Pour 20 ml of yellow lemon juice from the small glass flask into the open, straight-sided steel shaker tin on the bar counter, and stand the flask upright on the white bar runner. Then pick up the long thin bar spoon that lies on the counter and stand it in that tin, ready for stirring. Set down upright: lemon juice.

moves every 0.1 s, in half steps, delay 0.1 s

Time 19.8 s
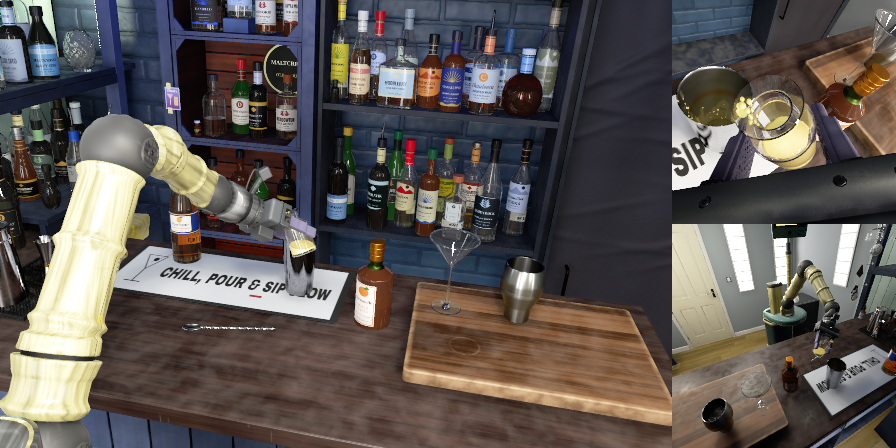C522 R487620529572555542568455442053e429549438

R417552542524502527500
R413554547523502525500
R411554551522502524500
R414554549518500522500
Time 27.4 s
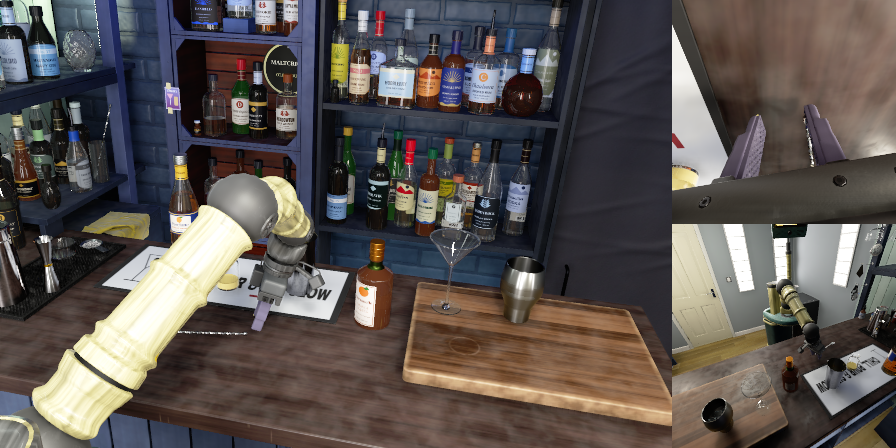C522 R466660505468595498505500400040e471568438

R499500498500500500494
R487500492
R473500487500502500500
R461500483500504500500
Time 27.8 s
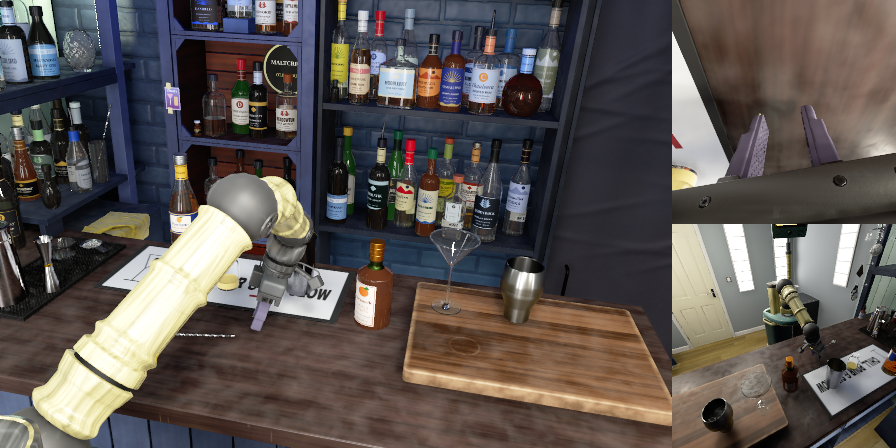C522 R465660505468595498505500400034e471567437

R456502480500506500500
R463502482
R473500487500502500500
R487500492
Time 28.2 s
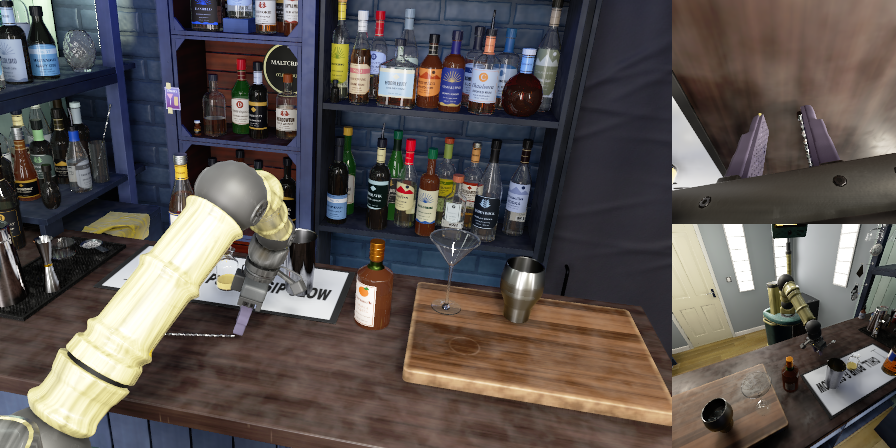C522 R456661501468595499502500400034e467562435

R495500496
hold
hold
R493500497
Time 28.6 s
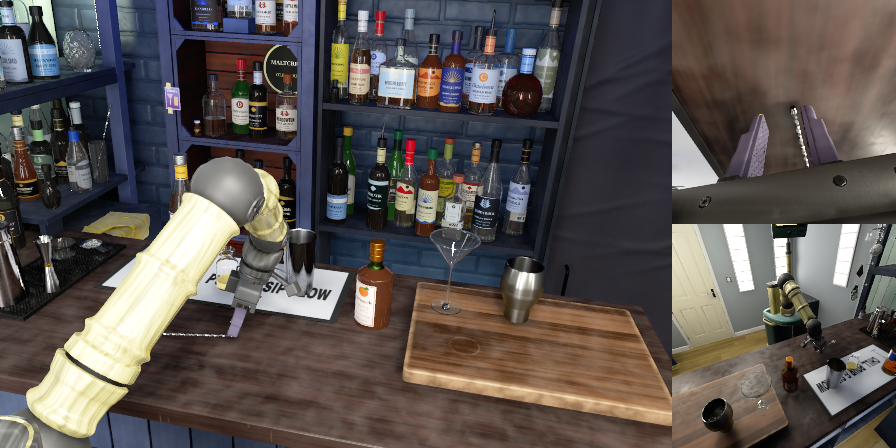C522 R455661500468595499502500400034e467561435

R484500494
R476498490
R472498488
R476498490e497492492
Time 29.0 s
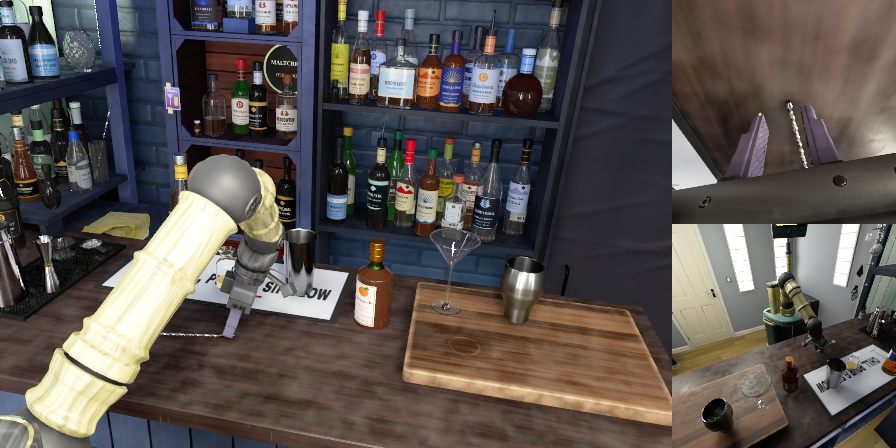C522 R451661499468595499502500400034e465560435

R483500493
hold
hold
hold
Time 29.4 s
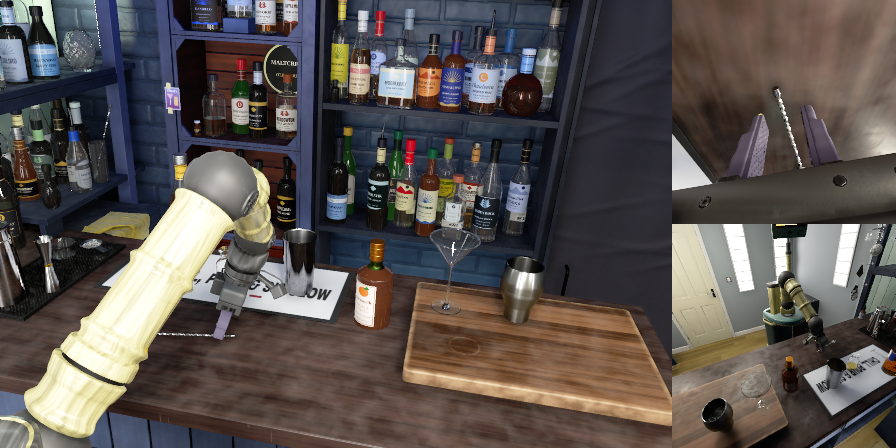C522 R448661497468595500502500400034e465559434

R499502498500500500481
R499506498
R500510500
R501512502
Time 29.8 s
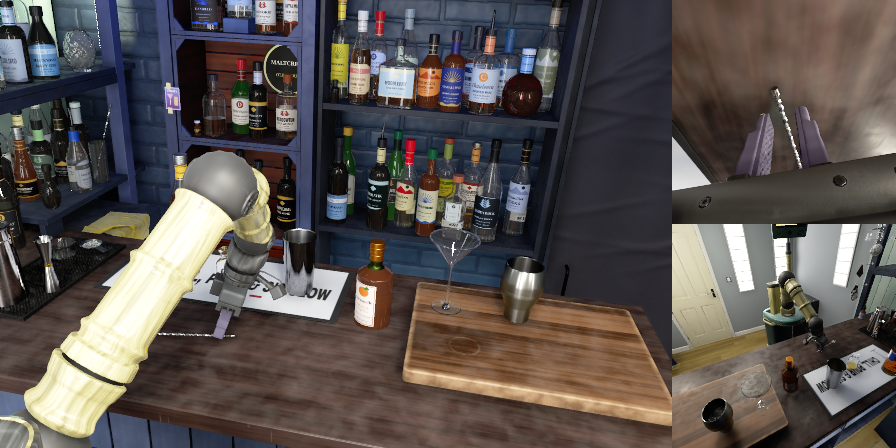C522 R447661497468595499502500400014e465559434

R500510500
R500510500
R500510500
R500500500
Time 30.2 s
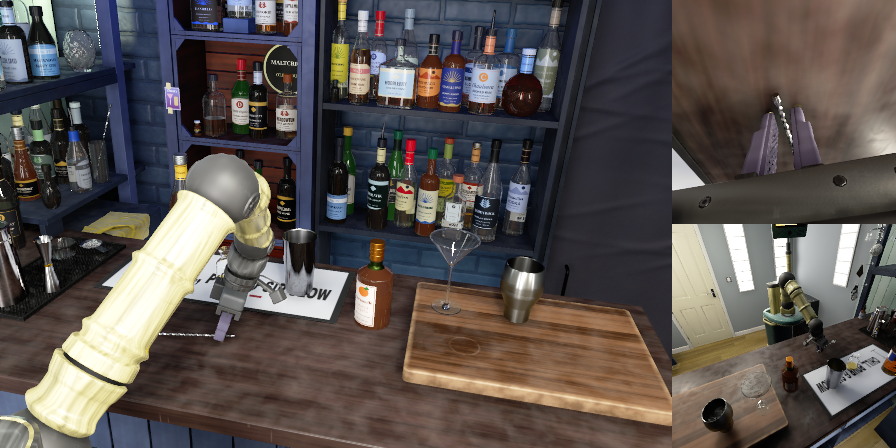C522 R447664497468595500502500400014e465560435

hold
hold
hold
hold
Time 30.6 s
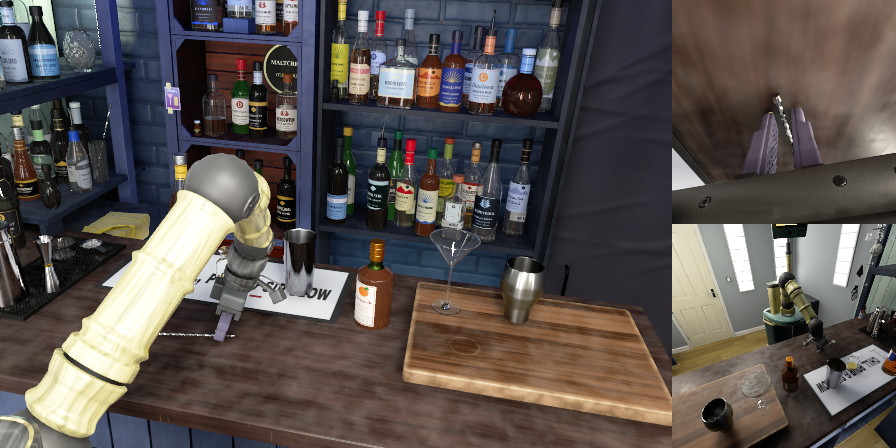C522 R447664497468595500502500400015e465560435

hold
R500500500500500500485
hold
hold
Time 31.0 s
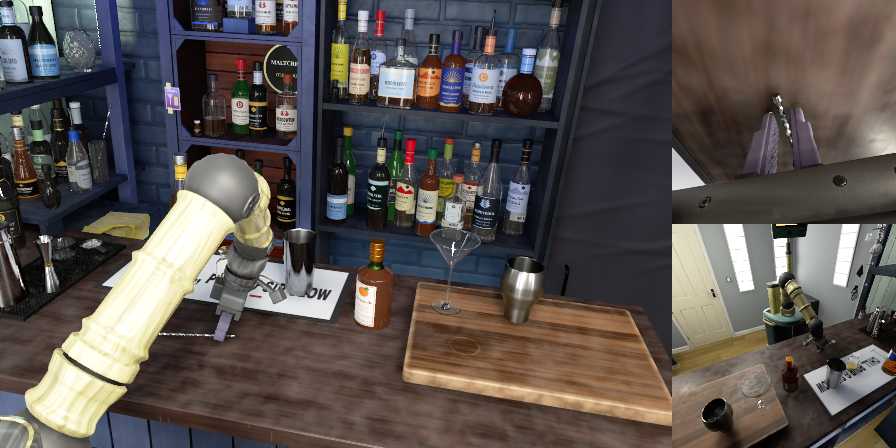C522 R447664497468595500502500400005e465560435

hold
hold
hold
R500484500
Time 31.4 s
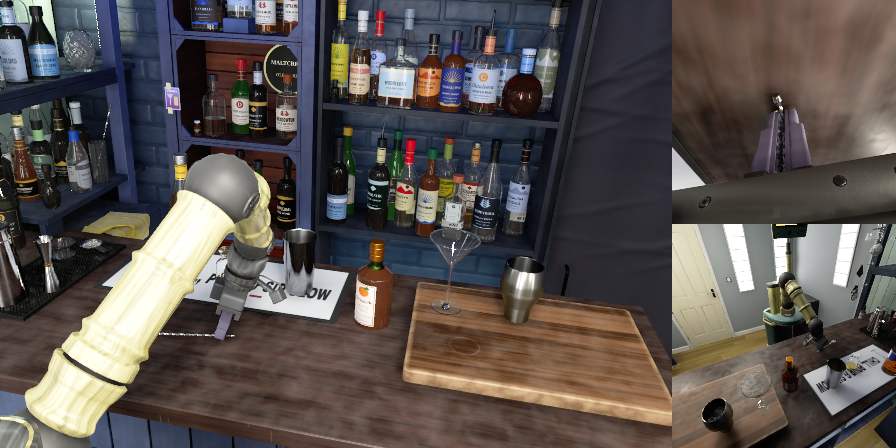C522 R447664497468595500502500400004e465560435

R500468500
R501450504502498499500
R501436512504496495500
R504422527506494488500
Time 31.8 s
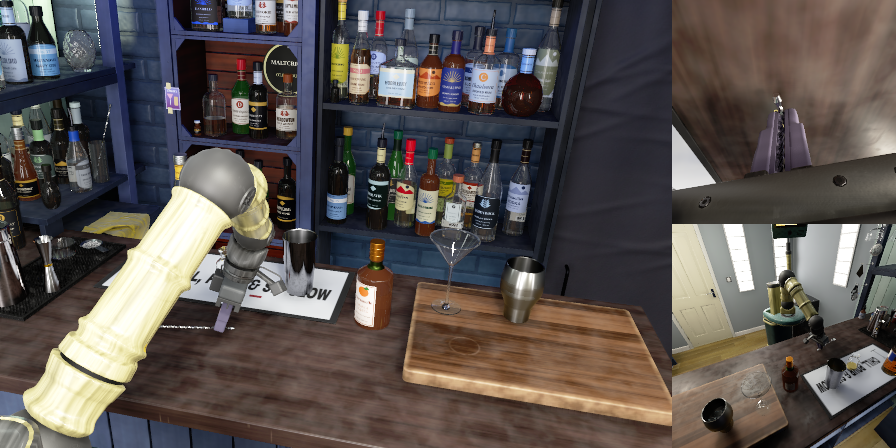C522 R448657498468595500502501400004e463557433

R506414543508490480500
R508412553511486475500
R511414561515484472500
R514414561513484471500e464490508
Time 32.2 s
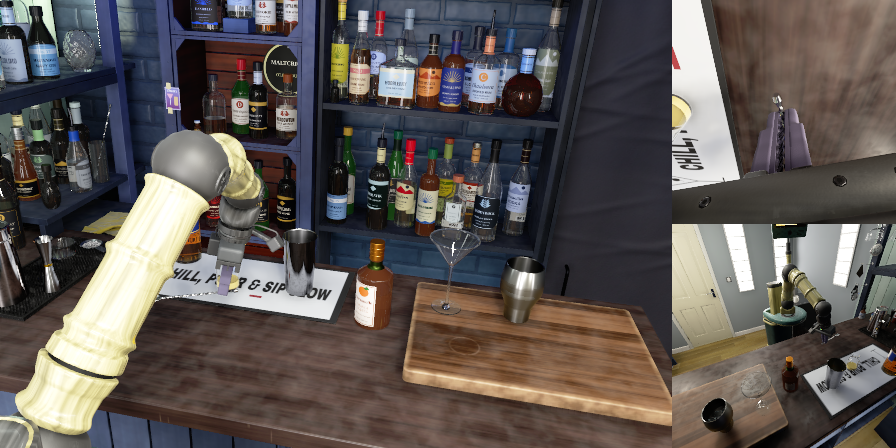C522 R449640506481598504510506401004e454551431

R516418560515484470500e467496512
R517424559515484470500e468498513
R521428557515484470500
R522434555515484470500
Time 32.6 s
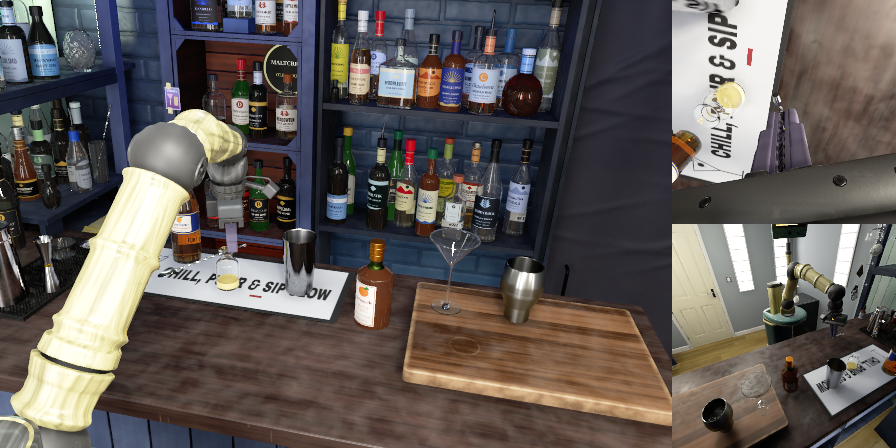C522 R452622519502599514524513404004e447550434

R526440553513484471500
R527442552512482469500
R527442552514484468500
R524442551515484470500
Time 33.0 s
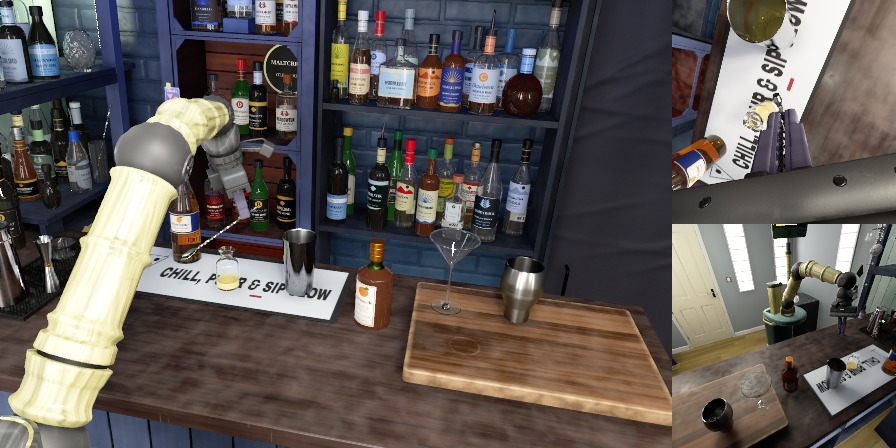C522 R458608531522594525539515409004e441551437

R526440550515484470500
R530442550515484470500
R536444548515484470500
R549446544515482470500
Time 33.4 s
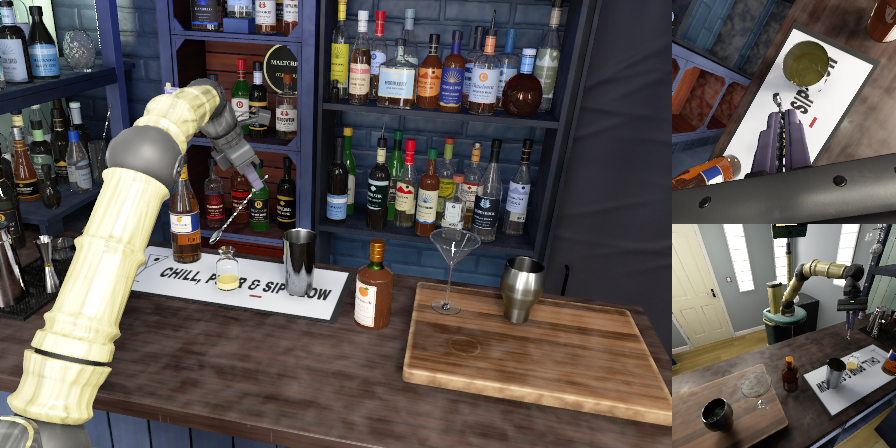C522 R464595542539584538553514416004e437553441

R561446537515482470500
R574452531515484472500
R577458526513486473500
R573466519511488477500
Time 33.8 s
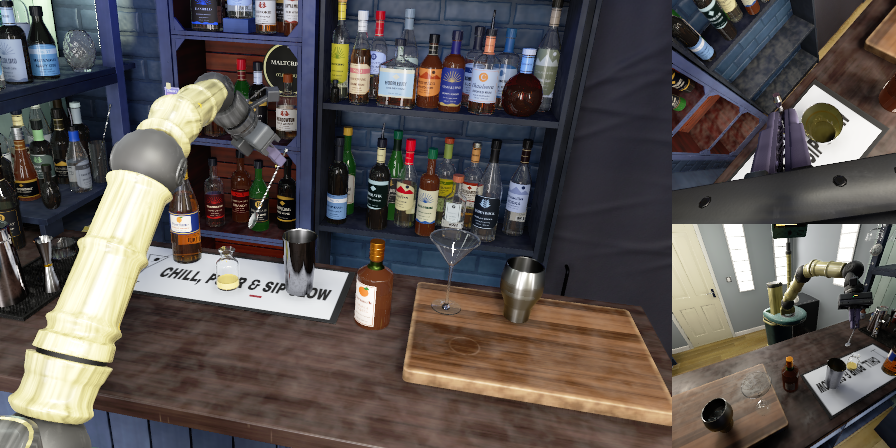C522 R476584551550569552566509425004e439554442

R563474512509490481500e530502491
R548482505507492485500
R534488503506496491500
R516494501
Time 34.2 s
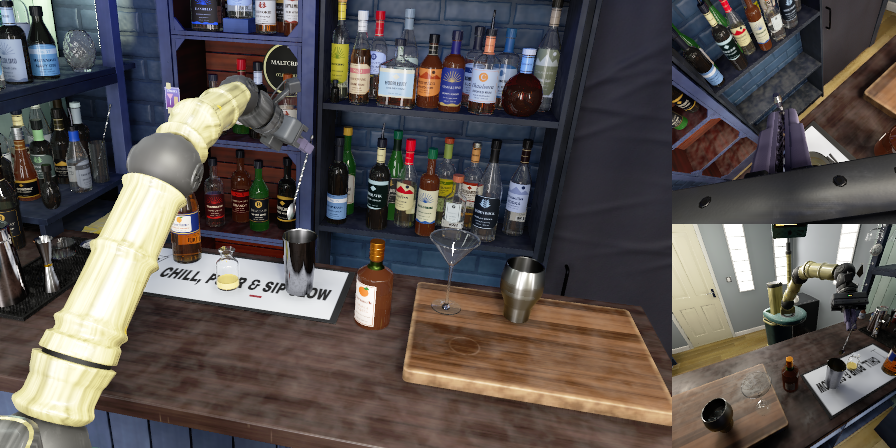C522 R490578554555557561573503431004e444555441

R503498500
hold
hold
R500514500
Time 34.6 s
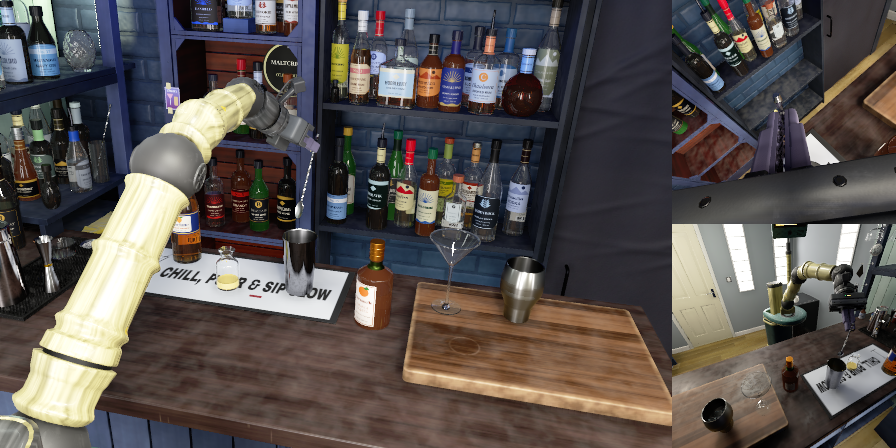C522 R492578554556556562573503432004e445555441

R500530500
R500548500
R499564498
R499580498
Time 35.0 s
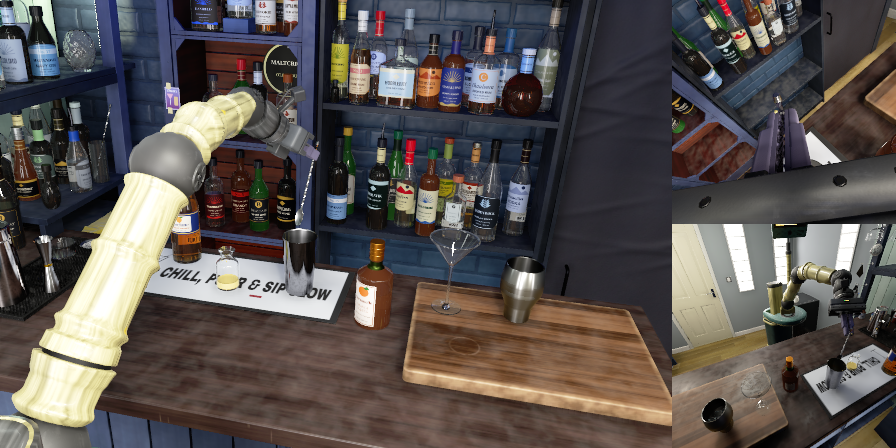C522 R492586554556556562573503432004e445554440

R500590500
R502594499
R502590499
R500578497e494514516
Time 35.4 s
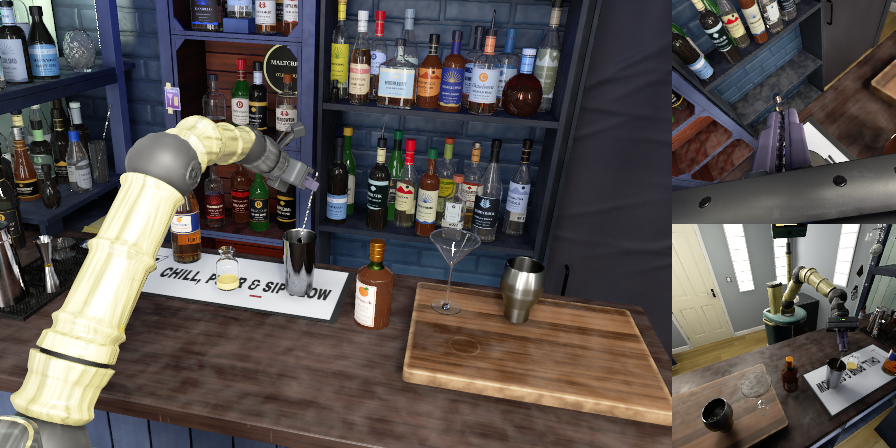C522 R492603554555555562573503432004e443555442

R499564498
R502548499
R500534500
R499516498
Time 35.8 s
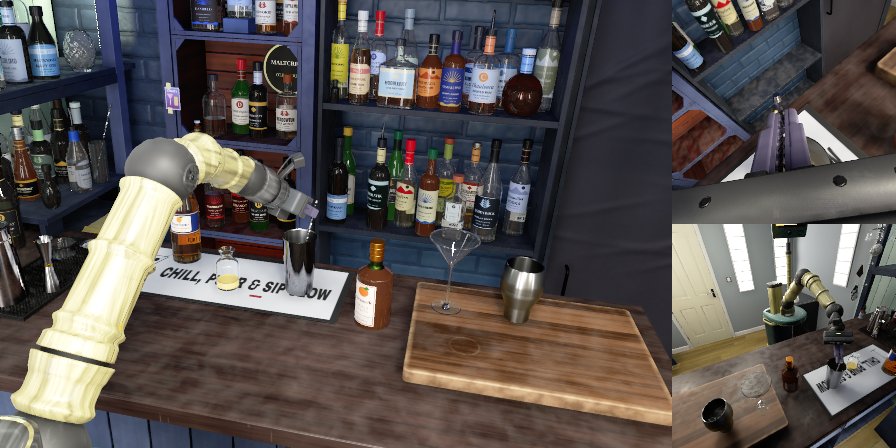C522 R492617554555556562573503432004e441558445

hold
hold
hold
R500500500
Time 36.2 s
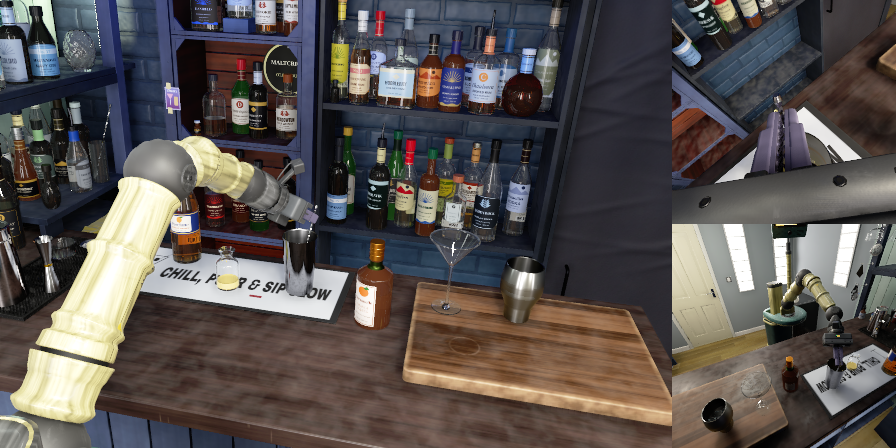C522 R492620554555556562573503432004e440559446

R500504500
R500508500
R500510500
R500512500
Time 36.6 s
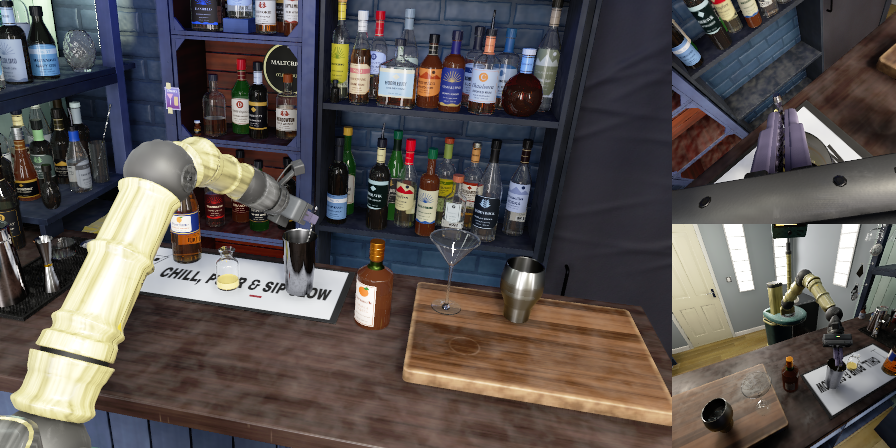C522 R492620554555556562573503432004e440559446

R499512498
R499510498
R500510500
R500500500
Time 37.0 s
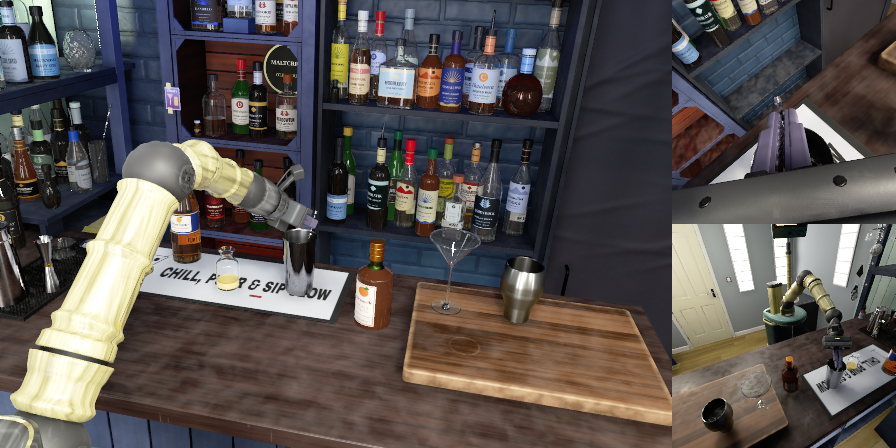C522 R492623554555556562573503432004e439560447

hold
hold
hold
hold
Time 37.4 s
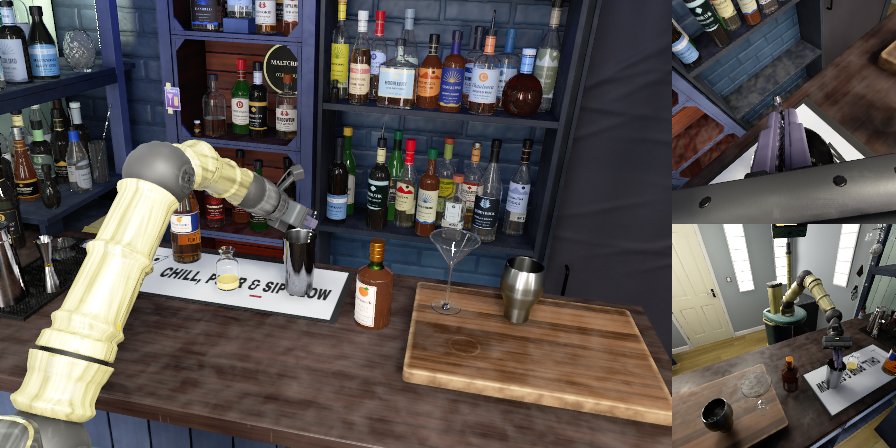C522 R492623554555556562573503432004e439560447

hold
R502500499500500500524
hold
hold
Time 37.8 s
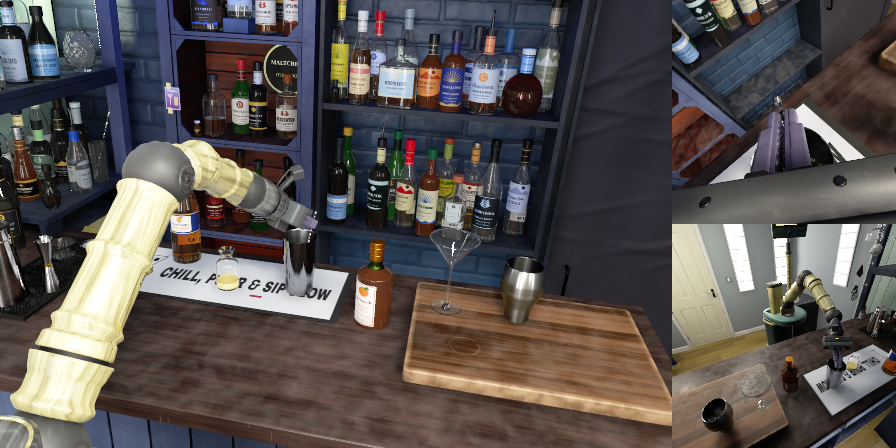C522 R492623554555556562573503432016e439560447

R500498500
hold
R494490495
R487480485
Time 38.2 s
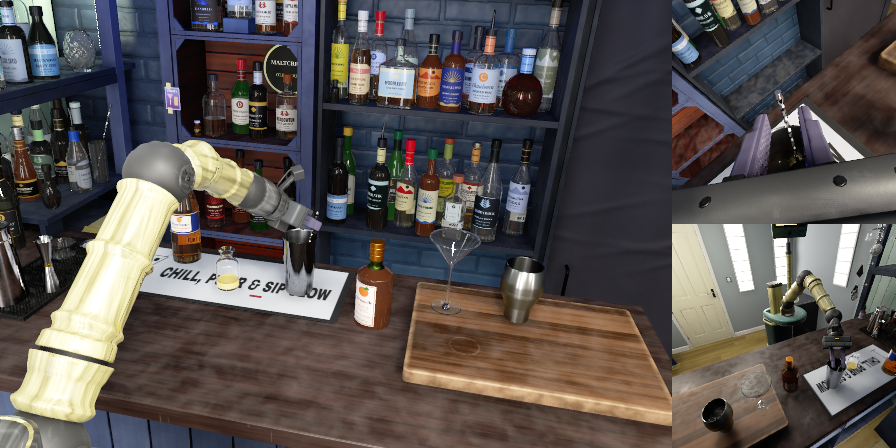C522 R492623554555556562573503432028e439560447

R477466472
R469454463500500500540
R463442458500500500540
R460432455500500500538
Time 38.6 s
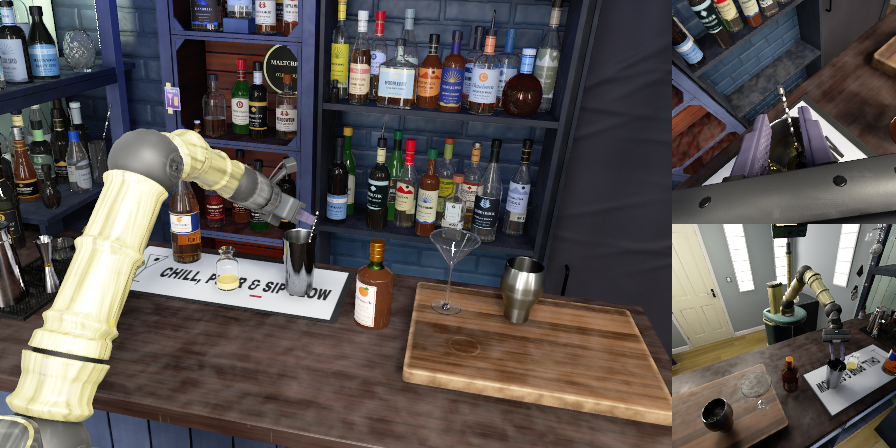C522 R488616549555555562573503432032e436553442

R464430460
R468436466
R478452476
R486466483
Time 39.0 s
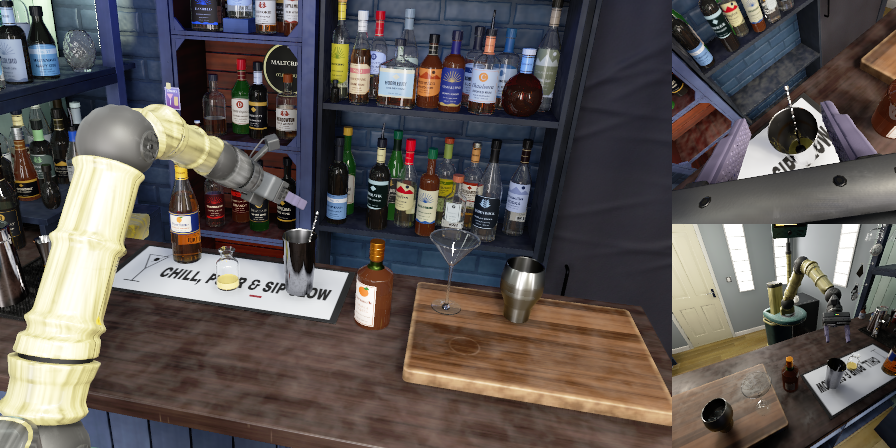C522 R480602540555555562573503432070e432543431

R493482490
hold
R500500500
hold
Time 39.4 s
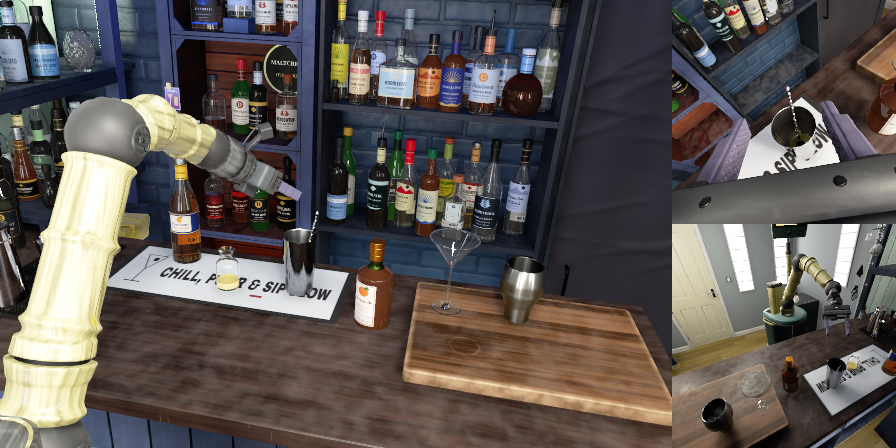C522 R478597538555555562573503432070e431541427

hold
hold
hold
hold
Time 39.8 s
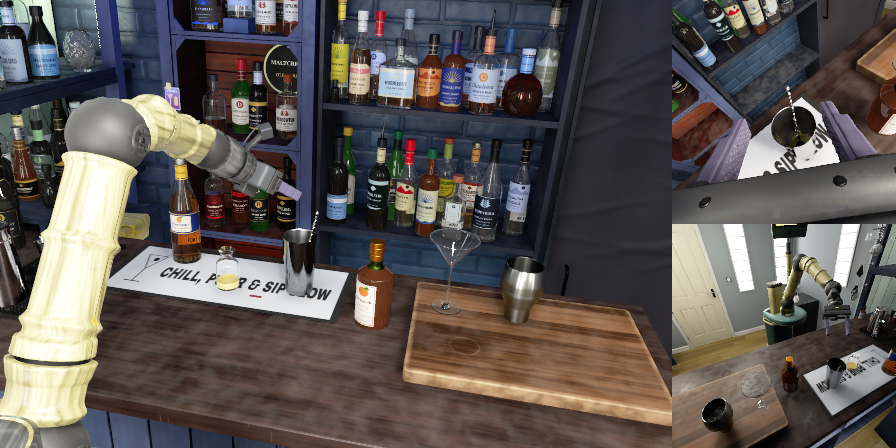C522 R478597538555555562573503432070e431541427

hold
hold
hold
hold
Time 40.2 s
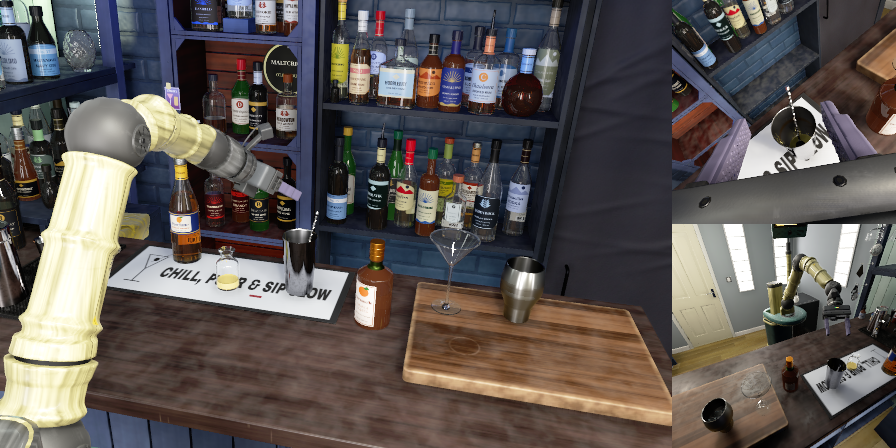C522 R478597538555555562573503432070e431541427

hold
hold
hold
hold
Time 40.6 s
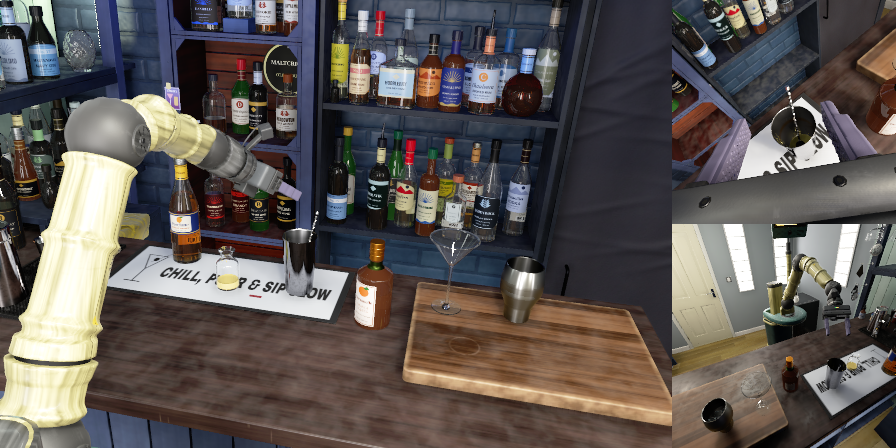C522 R478597538555555562573503432070e431541427

hold
hold
hold
hold
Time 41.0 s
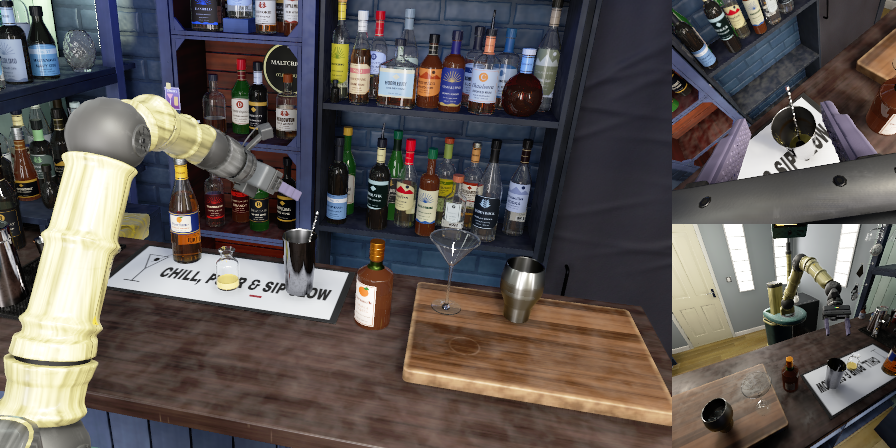C522 R478597538555555562573503432070e431541427

done
